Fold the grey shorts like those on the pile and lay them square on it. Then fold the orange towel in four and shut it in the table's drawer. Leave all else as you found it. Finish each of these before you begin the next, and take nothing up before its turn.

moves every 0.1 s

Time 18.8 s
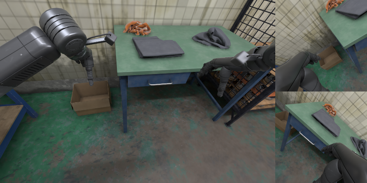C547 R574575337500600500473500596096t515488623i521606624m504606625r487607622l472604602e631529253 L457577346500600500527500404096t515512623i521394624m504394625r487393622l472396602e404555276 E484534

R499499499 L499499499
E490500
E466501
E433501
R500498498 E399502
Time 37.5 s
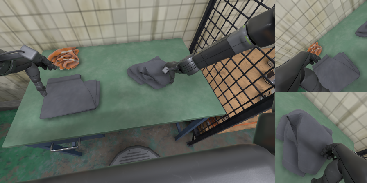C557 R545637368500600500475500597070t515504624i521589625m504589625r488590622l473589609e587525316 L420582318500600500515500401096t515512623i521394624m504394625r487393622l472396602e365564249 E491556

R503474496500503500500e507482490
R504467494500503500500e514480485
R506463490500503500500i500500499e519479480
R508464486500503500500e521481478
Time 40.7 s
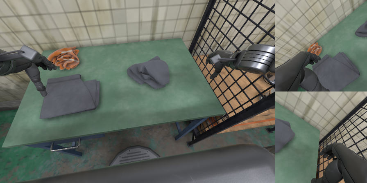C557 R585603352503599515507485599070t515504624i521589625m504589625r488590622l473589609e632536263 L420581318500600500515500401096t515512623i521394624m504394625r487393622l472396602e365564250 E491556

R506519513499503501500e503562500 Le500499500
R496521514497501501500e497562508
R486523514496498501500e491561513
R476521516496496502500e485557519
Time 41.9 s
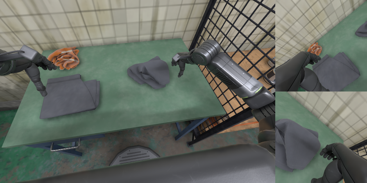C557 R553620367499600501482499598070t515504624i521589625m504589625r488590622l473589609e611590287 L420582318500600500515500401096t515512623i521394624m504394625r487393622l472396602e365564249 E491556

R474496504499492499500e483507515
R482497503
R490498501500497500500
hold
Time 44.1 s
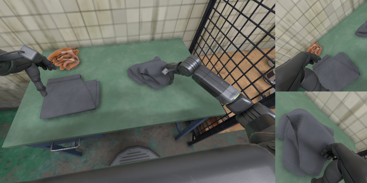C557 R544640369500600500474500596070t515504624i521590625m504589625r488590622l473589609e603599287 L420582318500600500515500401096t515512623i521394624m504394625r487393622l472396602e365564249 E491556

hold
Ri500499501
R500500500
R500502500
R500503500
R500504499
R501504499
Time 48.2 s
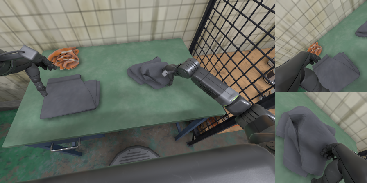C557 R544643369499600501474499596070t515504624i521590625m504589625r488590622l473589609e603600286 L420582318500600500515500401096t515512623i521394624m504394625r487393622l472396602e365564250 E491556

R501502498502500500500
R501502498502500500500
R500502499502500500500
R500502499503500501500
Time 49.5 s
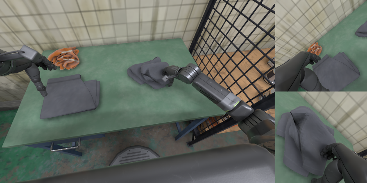C557 R544644369498599510474489596069t515504624i521589625m504589625r488590622l473589609e605601282 L420582318500600500515500401096t515512623i521394624m504394625r487393622l472396602e365564250 E491556

Ri500495500l500497500
Rt500506500i500494500m500495500r500495500l499500499
Rt500505500i500494500m500495500r500495500l499503498
Rt500505500m500495500r500495500l499503498
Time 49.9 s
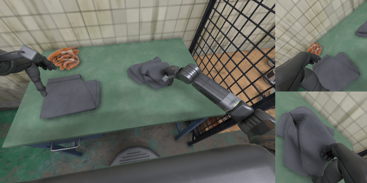C557 R544644369498599510474489596057t515512624i521585625m504583625r488583622l474582611e605601282 L420582318500600500515500401096t515512623i521394624m504394625r487393622l472396602e365564250 E491556

Rt500504500i500494500m500495500r500495500l499508498
Rt500504500m500495500r500495500
Rt500504500i500495500m500495500r500495500
R500502499t500504500i501495500m500495500r500495500
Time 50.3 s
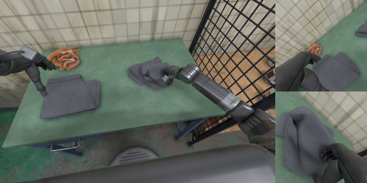C557 R544644369498599510474490596048t515516624i520582625m504577625r488577622l473590609e605601282 L420582318500600500515500401096t515512623i521394624m504394625r487393622l472396602e365564250 E491556

Rt500504500m500495500r500495500
Ri500495500m500495500r500495500
R501502499t500503500i500495500m500495500r500495500
Rt500503500m500495500r500495500
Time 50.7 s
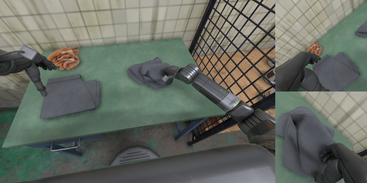C557 R544645369498599510474489596040t515520624i521579625m504571626r488571622l472590609e605601282 L420582318500600500515500401096t515512623i521394624m504394625r487393622l472396602e365564250 E491556

R501503500i500495500m500495500r500495500
Rt500503500m500494500r500495500
Rt499503500i500495500m500494500r500495500
Rt499503500m500494500r500495500
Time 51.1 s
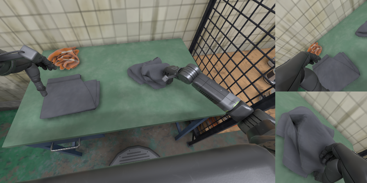C557 R544645369498599511474489596033t515523624i521577625m504565626r488565622l472590609e605602282 L420582318500600500515500401096t515512623i521394624m504394625r487393622l472396602e365564250 E491556

R501503499499500500500t500503500i500495500m500494499r500495500
Rt500504500m500494499r500495500
Ri500495500m500494499r500495500
Rt500504500m500495500r500495500
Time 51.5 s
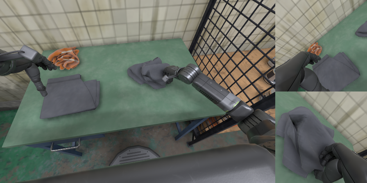C557 R544645369497599511474489596025t515526624i521575625m504558625r488559622l472590609e605602282 L420582318500600500515500401096t515512623i521394624m504394625r487393622l472396602e365564250 E491556

Rt500504500i500495500m500495500r500495500
Rt500504500i500495500m500495500r500495500
Rt500504500i500495500m500494500r500494500
Rt500504500i500494500m500494500r500494500
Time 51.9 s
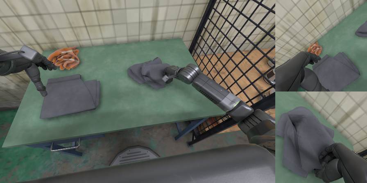C557 R544645369497599511474489596019t515530625i521573626m504554626r488553622l472590609e605602282 L420582318500600500515500401096t515512623i521394624m504394625r487393622l472396602e365564250 E491556

Rt500505500i500494500m500493499r500494500
Rt500505500i500493500
Rt500506499i501493499
Rt499507499i501492499
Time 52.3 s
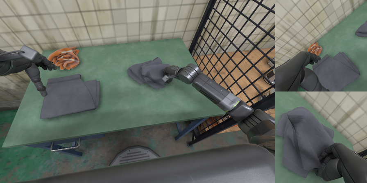C557 R544645369497599511474489596013t516532625i521569626m504550627r488547622l472590609e605601282 L420582318500600500515500401096t515512623i521394624m504394625r487393622l472396602e365564250 E491556

Rt499508499i500492499
R500503498t499502499
Rt501515495i500493498m501493497r500503500
Rt503530487i500486495m501489494l500499500
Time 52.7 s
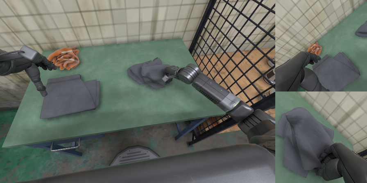C557 R544645369498599511474489596008t515533625i521564626m504550627r488547622l472590609e605602282 L420582318500600500515500401096t515512623i521394624m504394625r487393622l472396602e365564250 E491556

Rt505541479i499480492m501486492l500498501
hold
Rt503532482l500498501
R500502500
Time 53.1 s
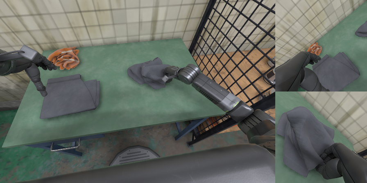C557 R544645369498599510473490596000t518542623i520560624m505552628r488550622l472588610e605602282 L420582318500600500515500401096t515512623i521394624m504394625r487393622l472396602e365564250 E491556

Rm500484491l501500500
hold
hold
R501503500
hold
R501502500
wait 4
R500503500
hold
hold
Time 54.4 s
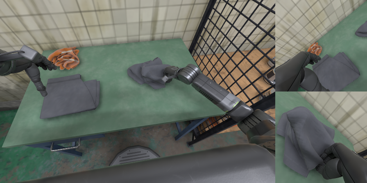C557 R544645369498599510473490596000t518543622i520560624m504552627r488550622l473588610e605602282 L420582318500600500515500401096t515512623i521394624m504394625r487393622l472396602e365564250 E491556

R501502500
hold
hold
hold
hold
R501503500
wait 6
R500499500500500500500
R500495501
R500490501501500500500
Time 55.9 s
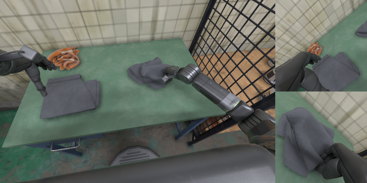C557 R544644369498599510473489596000t518543622i520560624m504552627r488550622l473588610e605601282 L420582318500600500515500401096t515512623i521394624m504394625r487393622l472396602e365564250 E491556

R499480502501500501500
R497471502502500501500
R497466503502500501500
R496466502502500501500
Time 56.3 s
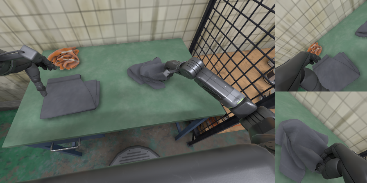C557 R543633370497599513473487595000t519544622i520561624m504551627r488550622l473588610e606599284 L420582318500600500515500401096t515512623i521394624m504394625r487393622l472396602e365564249 E491556

R495466503503500501500
R493467503504500501500
R492466503505500501500
R491467503504500501500
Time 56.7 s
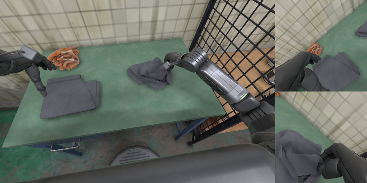C557 R540620371495598519474481595000t519544622i520561624m504551627r488550622l473588610e605597287 L420582318500600500515500401096t515512623i521394624m504394625r487393622l472396602e365564249 E491556

R491467503504500501500
R490467503503500502500
R491468503503500501500
R491468503503500501500
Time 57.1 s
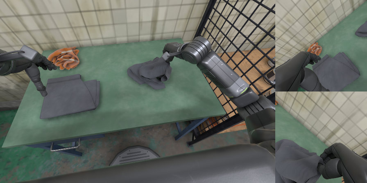C557 R536607373494597523474476594000t519545622i520561624m504550627r488550622l473588610e603595292 L420582318500600500515500401096t515512623i521394624m504394625r487393622l472396602e365564249 E491556

R491468502503500501500
R491468502503500501500
R491467502503500501500
R492467501503500501500
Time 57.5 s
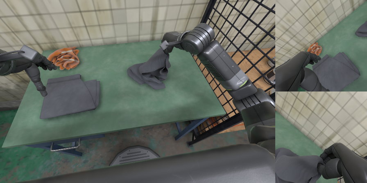C557 R532594374492596527474472593000t520545622i520561624m504550627r488550622l473588610e600592297 L420582318500600500515500401096t515512623i521394624m504394625r487393622l472396602e365564249 E491556

R492467500503500501500
R493467500503500501500
R493467500503500501500e493486515
R493466499503500501500
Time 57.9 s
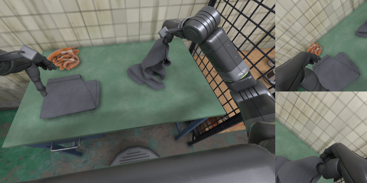C557 R529582374491595530475468591000t520545622i520561624m504550627r488550622l473588610e597588303 L420582318500600500515500401096t515512623i521394624m504394625r487393622l472396602e365564249 E491556

R494466498504500501500
R495466498504500501500
R495466497504500501500
R495467497505500502500
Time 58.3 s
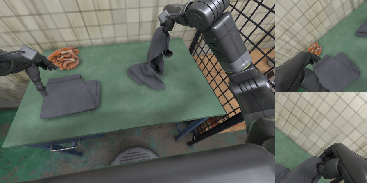C557 R527567374490593536475463589000t520545622i520561624m504550627r488550622l473588610e593582309 L420582318500600500515500401096t515512623i521394624m504394625r487393622l472396602e365564249 E491556

R496466497505500502500
R496466497505500501500
R496467497504500501500
R496467497505500501500
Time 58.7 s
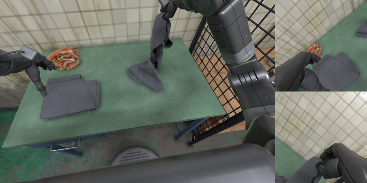C557 R525556373489590541476457587000t520545622i520561624m504550627r488550622l473588610e590577313 L420582318500600500515500401096t515512623i521394624m504394625r487393622l472396602e365564249 E491556

R496466497505500502500
R496466497505500502500
R497466497504500501500
R497465497504500501500
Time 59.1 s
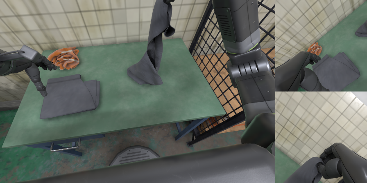C557 R523540373487587548477451584000t520545621i520561624m504550627r488550622l473588610e587570317 L420582318500600500515500401096t515512623i521394624m504394625r487393622l472396602e365564249 E491556

R496466497504500502500
R497466496505500502500
R497465496505500501500
R498465496505500501500
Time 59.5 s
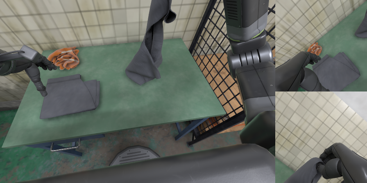C557 R521529372486584552478446581000t520545621i520561625m504550627r488550622l473588610e583562321 L420582318500600500515500401096t515512623i521394624m504394625r487393622l472396602e365564249 E491556

R497466496504500502500
R497466496504500502500
R498466496504500501500
R498466496504500501500
